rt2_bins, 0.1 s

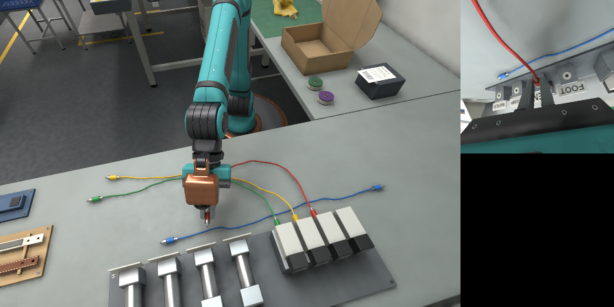R 806 -50 71, 67 1 -74, -3 100 -1, 13. Camera 1035 35 625, -60 -6 -80, -7 100 -3

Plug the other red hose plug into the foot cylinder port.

0 128 138 125 128 128 140 255
